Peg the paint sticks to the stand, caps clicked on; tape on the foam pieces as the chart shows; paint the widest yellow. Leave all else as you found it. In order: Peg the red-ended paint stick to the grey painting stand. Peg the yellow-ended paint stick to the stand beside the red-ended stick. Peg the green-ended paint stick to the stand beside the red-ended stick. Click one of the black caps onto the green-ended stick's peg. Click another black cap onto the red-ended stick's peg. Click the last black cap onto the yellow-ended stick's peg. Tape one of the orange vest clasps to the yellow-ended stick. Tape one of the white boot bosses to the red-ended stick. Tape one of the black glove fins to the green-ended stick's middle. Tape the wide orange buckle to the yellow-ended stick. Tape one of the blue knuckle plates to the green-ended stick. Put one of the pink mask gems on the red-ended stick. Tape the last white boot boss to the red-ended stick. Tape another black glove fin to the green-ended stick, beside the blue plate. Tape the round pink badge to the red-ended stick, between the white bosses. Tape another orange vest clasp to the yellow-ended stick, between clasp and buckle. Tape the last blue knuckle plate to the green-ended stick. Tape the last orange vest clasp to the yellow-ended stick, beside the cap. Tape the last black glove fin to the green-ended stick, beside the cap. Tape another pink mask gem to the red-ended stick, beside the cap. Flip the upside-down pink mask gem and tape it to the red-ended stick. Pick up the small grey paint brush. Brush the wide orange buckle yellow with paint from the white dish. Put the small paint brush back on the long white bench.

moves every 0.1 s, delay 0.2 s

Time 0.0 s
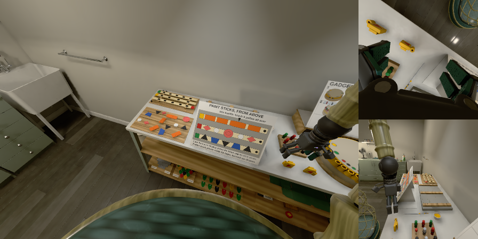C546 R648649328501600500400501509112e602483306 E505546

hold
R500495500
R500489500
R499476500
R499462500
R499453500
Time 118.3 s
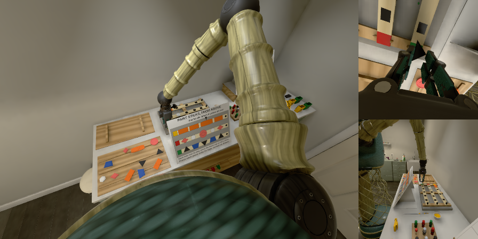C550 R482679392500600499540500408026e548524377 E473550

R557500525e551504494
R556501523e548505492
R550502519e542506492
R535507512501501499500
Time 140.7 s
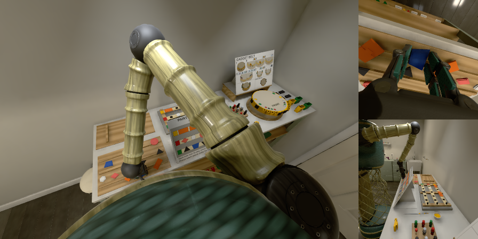C550 R444695310491597523407500463035e475541361 E473550

R500493498
R501484499
R502470503500502500500
R503461511499506500500
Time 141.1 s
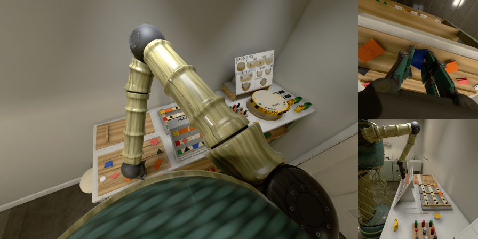C550 R444693310491597523407500463026e476538360 E473550

R507469531498516500500
R511484549496524499500e543477515
R514495560495529499500e546486518
R513499561495530499500e546493519
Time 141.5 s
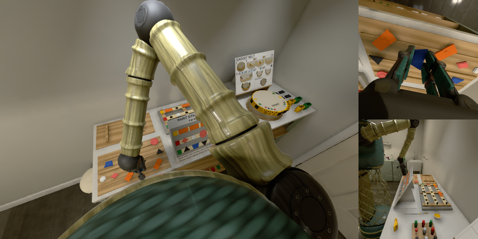C550 R446681317493597523404500473026e485526362 E473550

R513499559495530500500
R514498559496529501500
R517499559496529501500
R519500558496528501500e548507516
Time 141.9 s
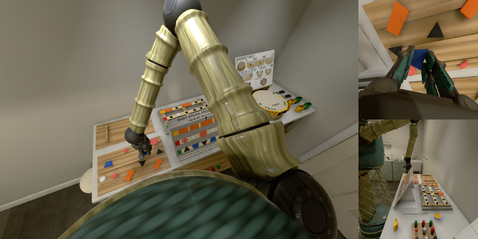C550 R451679341503599516401500517026e506523369 E473550

R523500556496527502500e551509515
R528500553497526502500e551509513
R533499551498524502500e552509510
R537500547498522502500e550506506
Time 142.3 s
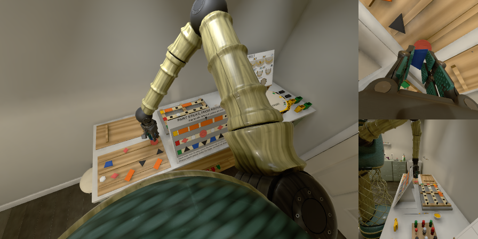C550 R461679369505600506420500560026e532526377 E473550

R541500543498520502500e551505503
R545499540499518502500e552505501
R550499535500515502500e553504498
R551500530500513502500e551504496
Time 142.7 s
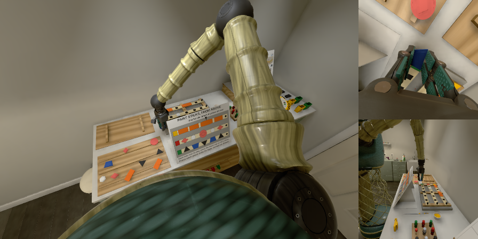C550 R478679389503600501443501582026e555529379 E473550

R551502525499510501500e547504494
R547503521499508501500e542504493
R532507514500505500500e525506496
R516511506e508508501
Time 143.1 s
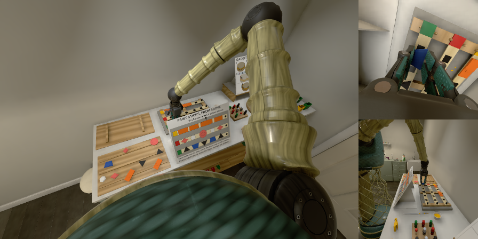C550 R499680402500600500459500591026e576532377 E473550

R504508501
hold
hold
hold
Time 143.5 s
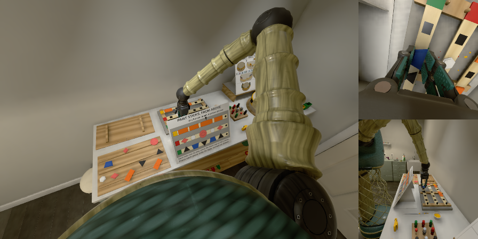C550 R506683404500600500462500592026e579534377 E473550

hold
hold
R501505500500501500500
R502510500
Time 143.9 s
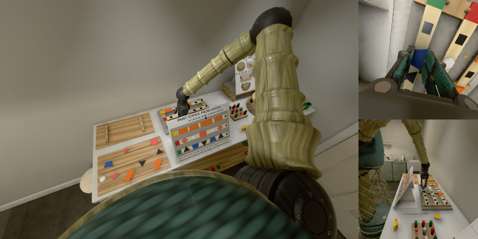C550 R506683405500600500462500592026e578534377 E473550

R502512500
R501509501500500500517
R500505500
hold
